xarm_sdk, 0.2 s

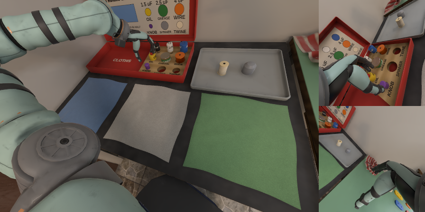R 477 -203 272, 0 0 -100, 96 29 0, 81, tips 13 -10 103, 18 89 104, 3 90 105. L 517 409 92, 0 0 -100, -97 23 0, 53, tips 13 -6 105, 18 -72 105, 3 -71 105. Base. Head 38 42. Camera 225 52 385, 33 46 -83, 58 -79 -20
right.set_servo_cartesian([476.8, -203.0, 272.4, 180.0, 0.1, 106.7])
right.set_gripper_position(850)
right.move_thumb(12.6, -10.3, 103.3)
right.move_index(17.8, 89.0, 104.3)
right.move_middle(3.4, 89.6, 105.3)
left.set_servo_cartesian([516.5, 409.5, 92.0, -180.0, 0.0, -103.4])
left.set_gripper_position(558)
left.move_thumb(12.8, -6.3, 104.7)
left.move_index(18.2, -72.1, 105.3)
left.move_middle(3.0, -71.5, 105.1)
base.move(0.0, 0.0, 0.0)
head.move(37.9, 42.1)

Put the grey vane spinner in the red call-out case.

right.set_servo_cartesian([477.0, -203.1, 272.3, 180.0, 0.0, 106.7])
left.set_servo_cartesian([528.9, 381.5, 97.3, -180.0, 0.0, -104.2])
left.set_gripper_position(560)
left.move_thumb(12.8, -6.2, 104.7)
left.move_index(18.1, -71.7, 105.3)
left.move_middle(3.1, -71.1, 105.1)
head.move(38.1, 41.9)
